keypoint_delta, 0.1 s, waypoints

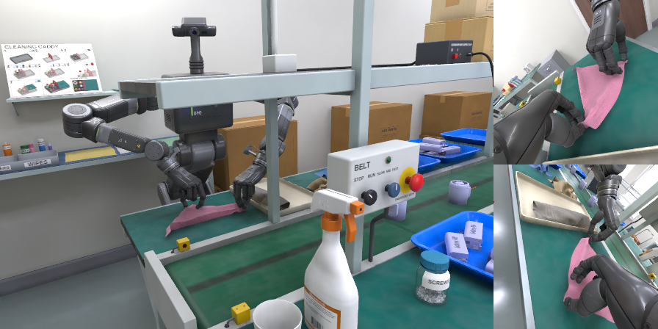R -212 446 1111, 1 100 0, 96 -1 -29, 35, tips 15 20 125, 24 70 126, 6 70 125, -10 41 66, -21 39 60. L -34 432 1052, -12 99 -12, 72 17 67, 0, tips 18 -36 123, 23 -50 124, 7 -45 125, -10 -43 56, -22 -42 51. Base. Camera 461, -1 27 96, 100 5 0

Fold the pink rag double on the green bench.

R500503500508500498490501503t500506500i500496500m500497500l500500500 L500500500500501499500500499t499487496i499506498m498507496r500500500l500500500 B500501500
